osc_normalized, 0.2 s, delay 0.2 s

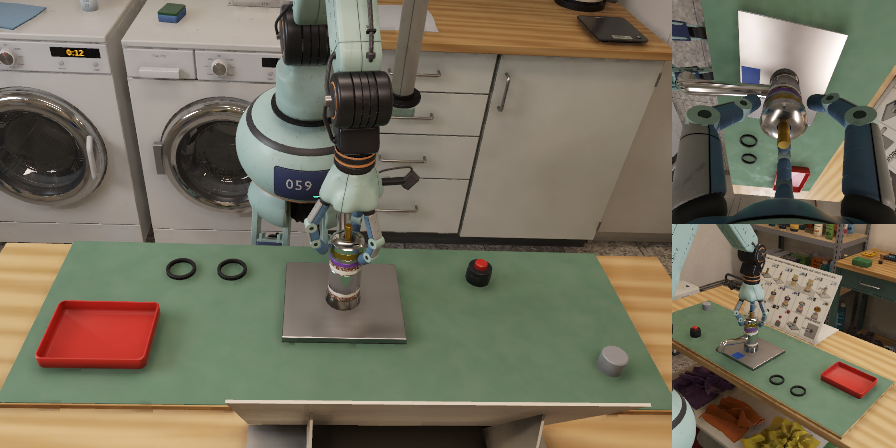R 435 64 145, -1 0 -100, 94 -34 -1, 60, tips 0 -38 147, 33 19 146, -33 19 146. Base. Camera 1176 -7 764, -79 5 -62, 3 100 5

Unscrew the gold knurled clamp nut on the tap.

[0.000, 0.000, 0.000, 0.000, 0.000, 0.007, 0.29, 0.000, 0.015, 0.000, -0.013, -0.007, 0.000, 0.013, -0.010, 0.000, 0.000, 0.000, 0.000]
